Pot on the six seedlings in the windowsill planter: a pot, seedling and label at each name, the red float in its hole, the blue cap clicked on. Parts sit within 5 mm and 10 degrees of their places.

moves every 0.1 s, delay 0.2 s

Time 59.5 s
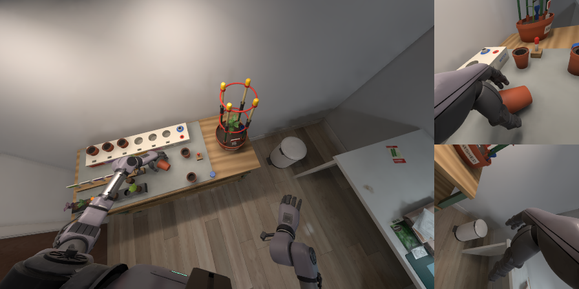C566 R582688248555583511512479597096t515488623i526605624m505606625r484606622l460602603e566630140 L413718313534592483452502412076t515499625i525408626m505407626r489460566l473462559e387636230

L497504502492499486500
L497504501494500488500
L498504500495500491500
L499503501497500494500
L500502501498500497500
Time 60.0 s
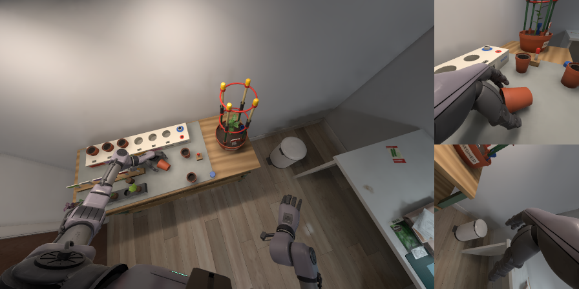C566 R582688248555583511512479597096t515488623i526605624m505606625r484606622l460602603e566630140 L412719313554580474453502412076t515499625i525408626m505407626r489460566l473462559e390636242

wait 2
Lt500499500m500501500
Lt500496500i500504500m500504500
hold
Lt500496500m500505500
Lt500496500i500503500m500505500
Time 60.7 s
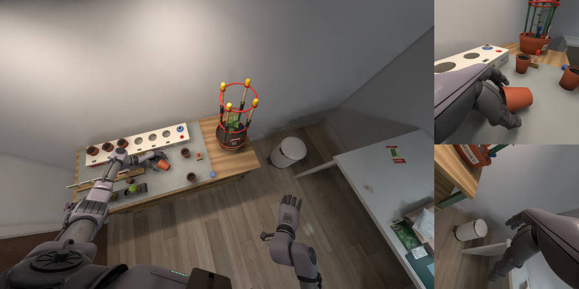C566 R582688248555583511512479597096t515488623i526605624m505606625r484606622l460602603e566630140 L412719314556578472453502412072t515497625i524410626m505410626r489460566l473462559e391636245

Lt500496500i500504500m500505500
Lt500496500m500505500
Lt500496500i500504500m500505500
Lt499496500i500504500m500506500
Lt499496500i500504500m500506500
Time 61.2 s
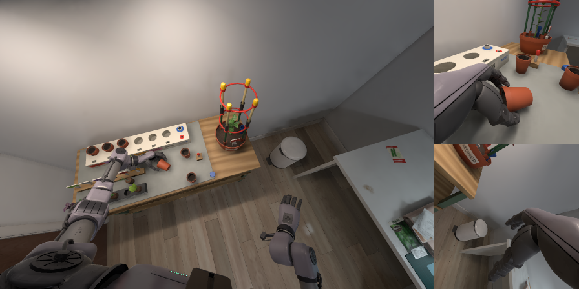C566 R582688248555583511512479597096t515488623i526605624m505606625r484606622l460602603e566630140 L412719314556578472453502412060t516491625i524415626m505417626r489460566l473462559e391636245

Lt500496500i500504500m500506500
Lt500501500i500505500m500501500
Li500505500m500500499
Li500505500
Li499506500
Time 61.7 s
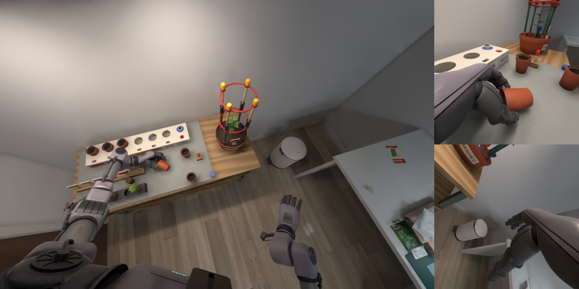C566 R582688248555583511512479597096t515488623i526605624m505606625r484606622l460602603e566630140 L412719314556578472453502412053t515490625i523423626m505422626r489460566l473462559e391636245

Lt500497500i500502500m500502500
Lt501489499i500504499m500505499r500500498l500500499
Lt501482498i500506498m500507498r500500497l500500497
Lt501481498i499508498m500508498
Lt501481497i499510498m500509498r500500497
Lt501481498r500500497l500500498
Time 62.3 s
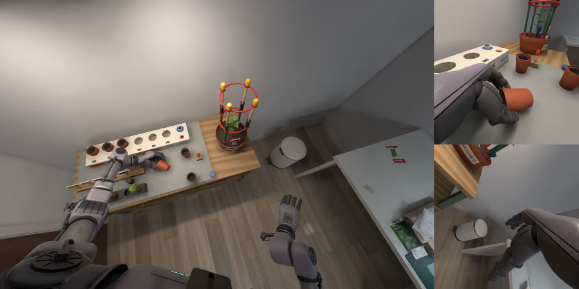C566 R582688248555583511512479597096t515488623i526605624m505606625r484606622l460602603e566630140 L412720314556578472453502412049t515488624i523425625m505423625r489460564l473462557e391636245

Ll500500498
Lr500500497l500500498
L500499500t502482498l500499498
L500494500
L499488500r500499498l500499498
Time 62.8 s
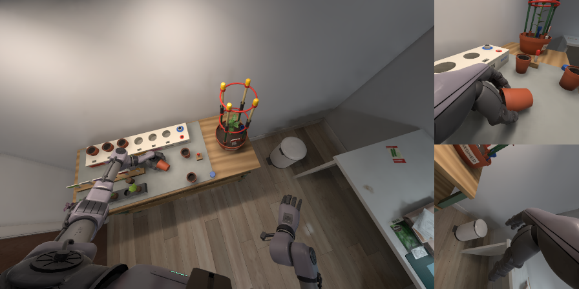C566 R582688248555583511512479597096t515488623i526605624m505606625r484606622l460602603e566630140 L412719314556578472453502412049t514488624i523425625m505423625r489460559l473462554e391636245

L497480502501500502500
L495474505502499506500
L490474510504498511500r500499498l500499499
L487479514506498515500
L485483517507497518500
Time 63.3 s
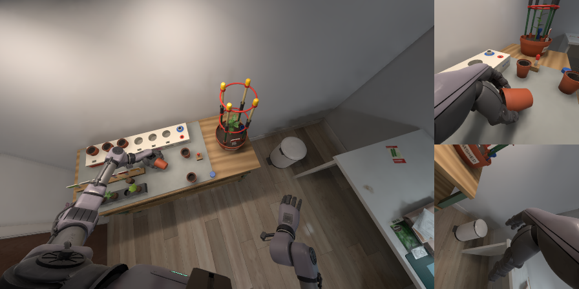C566 R582688248555583511512479597096t515488623i526605624m505606625r484606622l460602603e566630140 L409710316549583475454500411049t515488624i523425625m505423625r488458557l472461552e383632237

L485484517507497519500
L484485516507497519500
L484485517507497519500
L484486517507497519500
L485486517507497519500
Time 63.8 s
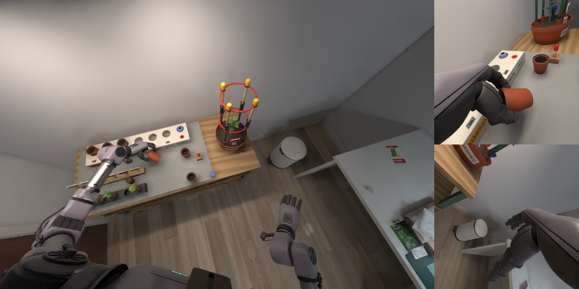C566 R582688248555583511512479597096t515488623i526605624m505606625r484606622l460602603e566630140 L400702325520597488459497409049t515488624i523425625m505423625r488458556l472460551e379629232

L485487517507497519500
L485489517507497520500
L484490517507497519500
L484491517508497520500
L484492517507497520500
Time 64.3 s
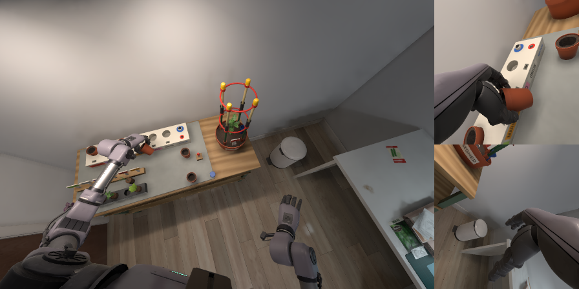C566 R582688248555583511512479597096t515488623i526605624m505606625r484606622l460602603e566630140 L391696334487599500466496406049t515488624i523425625m505423625r488458556l472460551e383633232

L485494517507497520500
L484496517507497520500
L483500517507497520500
L484503517507497520500
L485506517507497519500
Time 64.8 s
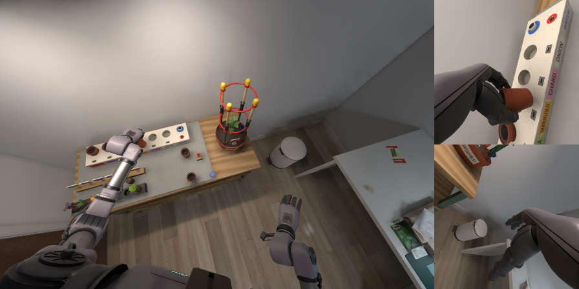C566 R582688248555583511512479597096t515488623i526605624m505606625r484606622l460602603e566630140 L381692343454588511472498404049t515488624i523425625m505423625r488458556l472460551e394640235

L486510515506498517500
L488512512504498514500
L492513508503499510500
L496511505502499506500
L498507501501500503500
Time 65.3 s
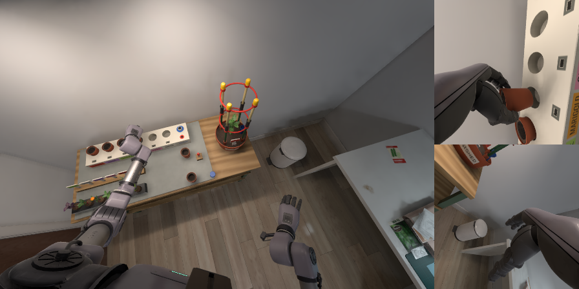C566 R582688248555583511512479597096t515488623i526605624m505606625r484606622l460602603e566630140 L374696351433572516476500403049t515488624i523425625m505423625r488458556l472460551e405644241

L500502501
hold
hold
L500503499500500502500
L500506499500500503500
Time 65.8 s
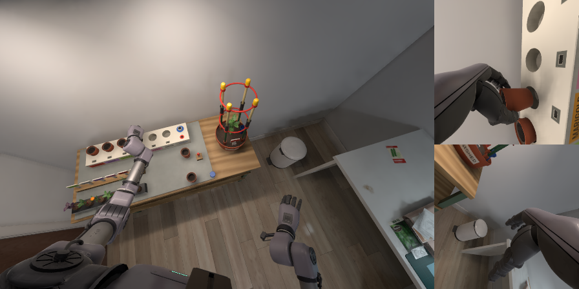C566 R582688248555583511512479597096t515488623i526605624m505606625r484606622l460602603e566630140 L374698351431570517476500403049t515488624i523425625m505423625r488458556l472460551e406644242

L501513499
L501518500
L500520500
L500518500t501486499i499507499m500507499r500499500
L500512500t500495500i500502500m500502500
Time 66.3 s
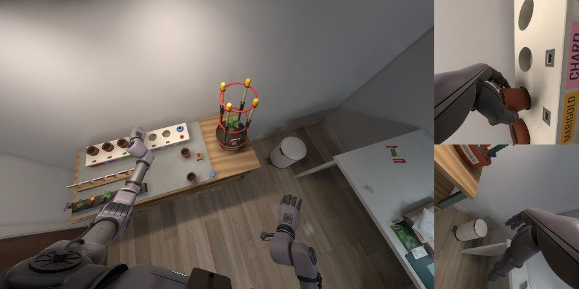C566 R582688248555583511512479597096t515488623i526605624m505606625r484606622l460602603e566630140 L374704351429568517476499403049t515488624i523425625m505423625r488458556l472460551e409645244

L500506500t500501500i500499500m500499500r500501500
Lr500501500
Li500499500m500499500
Lt500501500i500499500m500499500
Lt500503500i500497500m500497500
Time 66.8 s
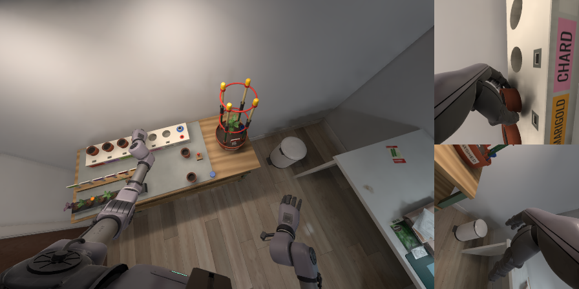C566 R582688248555583511512479597096t515488623i526605624m505606625r484606622l460602603e566630140 L374708351429568517476499403052t515490624i523423625m505422625r488458556l472460551e410645245

Lt500506500i501492500m500493500r500501503l500501502
Lt500508500i501488500m500490500r500501505l500501504
Li501489500m500490500r500500507l500501504
Lt500503500r500501506l500501505
Lr500501505l500501504
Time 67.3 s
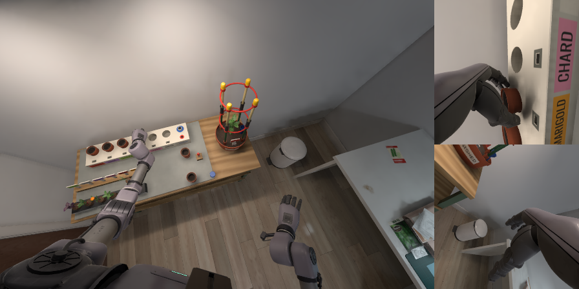C566 R582688248555583511512479597096t515488623i526605624m505606625r484606622l460602603e566630140 L374708351429568517476499403071t515498625i524412625m505412625r489459560l473461555e410645245

Lt500499500l500501503
Lr500500502
hold
Ll500500501
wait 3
L501498500
L503494500
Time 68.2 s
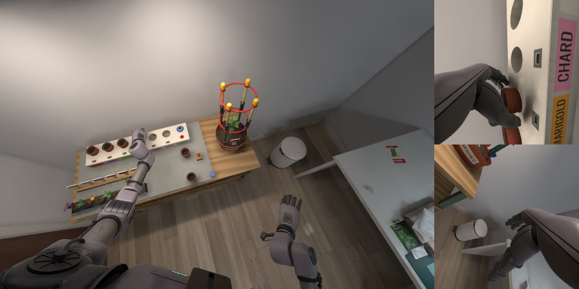C566 R582688248555583511512479597096t515488623i526605624m505606625r484606622l460602603e566630140 L374708351429568517476499403074t515498624i525409625m505409625r489460566l473462560e410645245

L507489499
L510484497
L512481496
L511483497
L508488498
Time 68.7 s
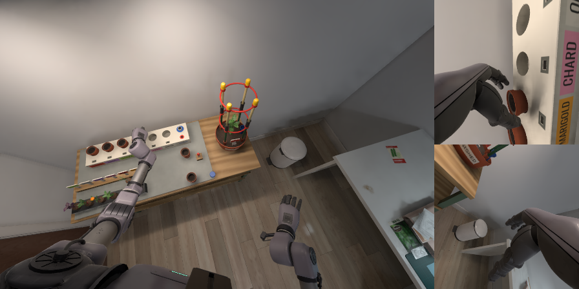C566 R582688248555583511512479597096t515488623i526605624m505606625r484606622l460602603e566630140 L377701350429568517476499403074t515498624i525409625m505409625r489460566l473462560e409646241

L504494499
hold
hold
hold
Li500499500
Lt500502500i500497500m500498500r500501502
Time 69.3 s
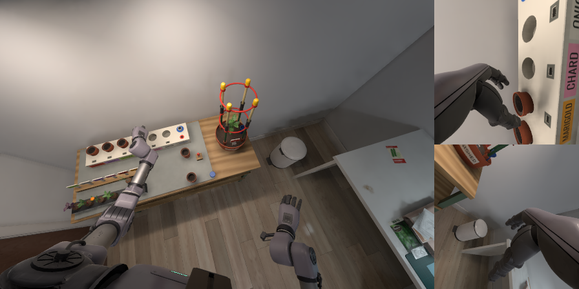C566 R582688248555583511512479597096t515488623i526605624m505606625r484606622l460602603e566630140 L379698350429568517476499403074t515498624i525409625m505409625r489460566l473462560e409646240

Lt500507500i501492500m500494500r500501518l501502508
Lt500511499i501489500m500489500r500485543l500496532
Lt500512498i501489499m500488500r497453552l494468547
Lm500491500r495440536l488441536
Lr496453513l488442511
Lr498475500
Lr499488498l497487494
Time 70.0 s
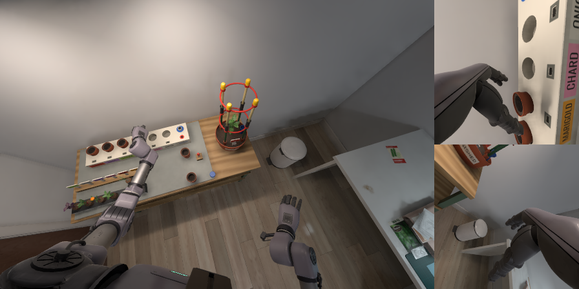C566 R582688248555583511512479597096t515488623i526605624m505606625r484606622l460602603e566630140 L379698350429568517476499403096t515511623i526395625m505395625r486411624l465420611e410646240

hold
hold
hold
hold
hold
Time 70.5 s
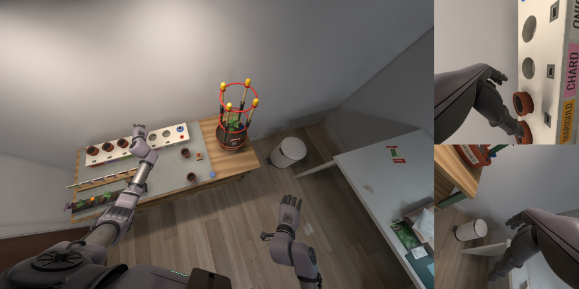C566 R582688248555583511512479597096t515488623i526605624m505606625r484606622l460602603e566630140 L379698350429568517476499403096t515512623i526395624m505394625r484394622l461399604e409646240

L504499499500500498500t500496501i500501500r500501500l500501501
L510497497499501497500t500490502i500504501m500504500r500505500l501504502
L521495495497502494500t500487502i499507501m500507500r501508500l501506503
L531494492496503490500t500486501i499509501m500510500r501510500l502507503
L540497490495504487500t500495500i499510500m500511500r501510500l502507503
L545501488495505485500t500497500i499510500m500511500r500505500l502507503
L548503487494505484500t500497500i500503500m500505500r500505500
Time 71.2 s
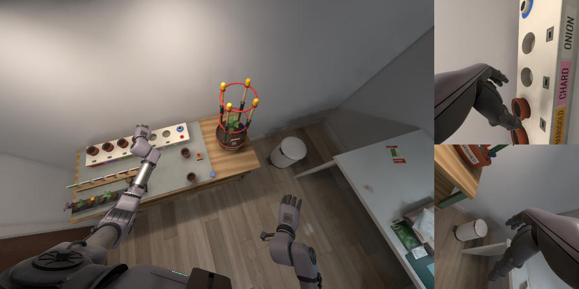C566 R582688248555583511512479597096t515488623i526605624m505606625r484606622l460602603e566630140 L390696347437576516473498404079t515498625i525404626m505403625r485404622l462406607e412648236

L548503487494505484500i500503500m500504500r500505500
L548504487494505484500t500495500i500501500m500500499
L549504487494505483500t501500500i500499500m500501500r500501500
L549504487493505483500t500501500i500499500r500501500
L547504488493505484500t500494500i500503500m500503500
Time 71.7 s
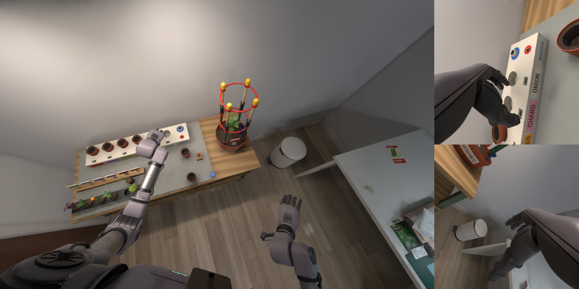C566 R582688248555583511512479597096t515488623i526605624m505606625r484606622l460602603e566630140 L415699340462592512464497407067t515493625i524411626m505411625r486412622l464413610e419650232

L548505488494505484500t500500499i500500499m500501500
L548506488494505484500t500501500i500499500
L542508489495504486500i500500499
L533510492495503488500i500501500
L522511494497502492500
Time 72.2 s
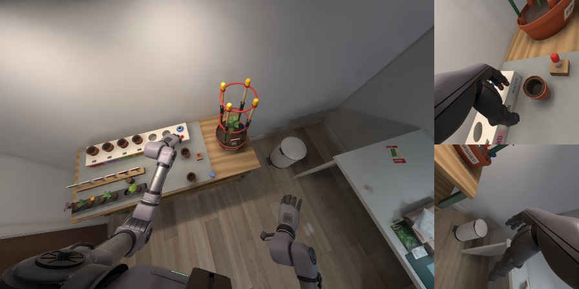C566 R582688248555583511512479597096t515488623i526605624m505606625r484606622l460602603e566630140 L441701333489599504455499411067t515493624i524410625m505412625r486412622l464413610e428652230

L512509497498502495500
L505506499
L501502500500500499500
hold
hold
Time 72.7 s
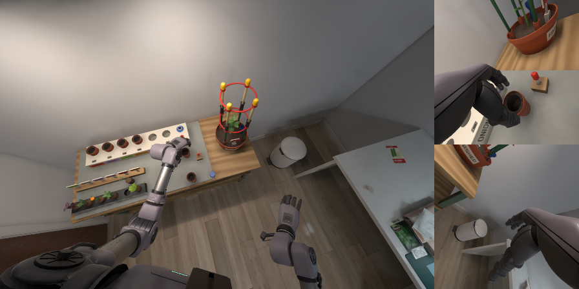C566 R582688248555583511512479597096t515488623i526605624m505606625r484606622l460602603e566630140 L450706331500600500452500412067t515494625i524412625m505412625r486412622l464413610e431652231

L499503499
L499507499t500499500i500502500m500502500r500502500l500501500
L499514499t500496500i499506500m500505500r500505500l501504500
L500517500l501503500
L500513500t500496500i499505500m500505500r500505500l500500499
